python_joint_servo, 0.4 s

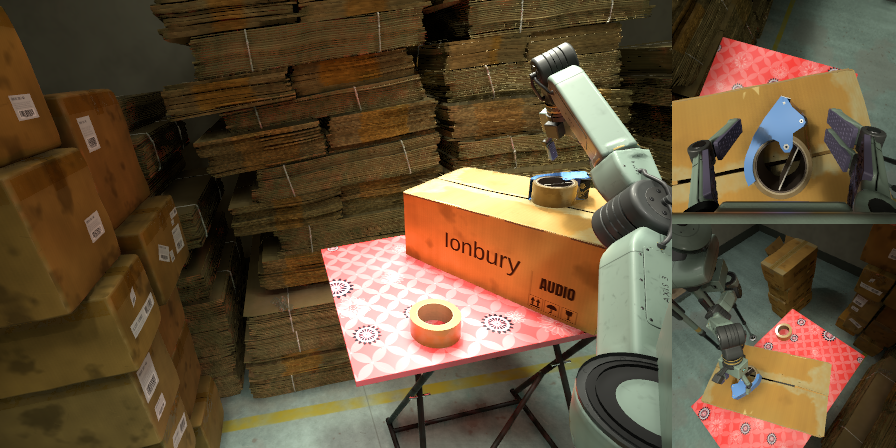R joints 91 112 -58 41 -128 114 57, 369 -665 306, -21 -41 -89, -88 48 -1, 101. Torso joints 601. Camera 296 353 586, 57 -71 -40, -80 -58 -11
arm.servo_j([1.590, 1.955, -1.014, 0.711, -2.230, 1.994, 0.989])
arm.gripper.move(0.101)
torso.move(0.601)

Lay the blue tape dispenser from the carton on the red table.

arm.servo_j([1.612, 1.923, -1.014, 0.758, -2.228, 1.987, 1.010])
